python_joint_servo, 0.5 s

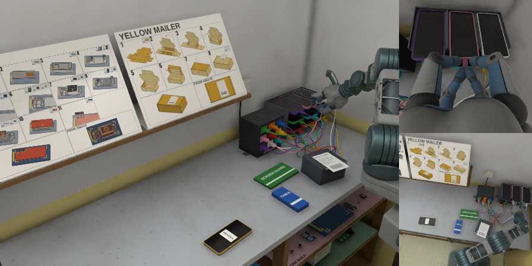R joints 88 58 40 89 -33 11 100, -313 -627 150, -15 -73 -66, -71 55 -45, 16, tips 0 -26 157, 26 0 157, 0 9 156, -9 0 156. Torso joints 578. Base. Camera 1098 218 854, -57 -67 -47, -76 66 -1
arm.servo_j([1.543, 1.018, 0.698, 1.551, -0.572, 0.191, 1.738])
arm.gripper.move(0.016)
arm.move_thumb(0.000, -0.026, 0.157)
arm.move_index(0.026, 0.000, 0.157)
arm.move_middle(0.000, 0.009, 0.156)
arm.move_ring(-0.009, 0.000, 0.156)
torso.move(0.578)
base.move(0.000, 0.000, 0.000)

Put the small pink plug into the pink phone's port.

arm.servo_j([1.546, 0.992, 0.719, 1.520, -0.563, 0.187, 1.753])
arm.gripper.move(0.001)
arm.move_middle(0.000, -0.008, 0.145)
arm.move_ring(0.008, 0.000, 0.145)
